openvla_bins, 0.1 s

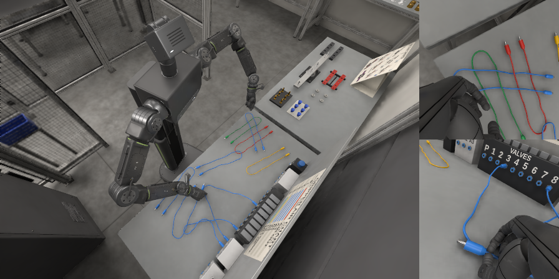R -48 313 1147, 15 16 98, 88 43 -20, 0, tips 15 33 88, 16 47 89, 6 37 57, -8 34 51, -18 34 46. L 266 -200 1267, -37 93 -9, -41 -25 -88, 10, tips 15 -23 90, 14 -56 92, 5 -37 62, -8 -34 55, -18 -33 50. Base. Camera 1160, 2 -46 -89

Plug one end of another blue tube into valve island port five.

128 124 120 128 128 128 1 128 128 128 128 127 128 128 128 127 128 128 128 128 128 128 128 128 128 128 128 128 33 128 128 128 128 128 128 128 128 128 128 128 128 128 128 128 128 128 128
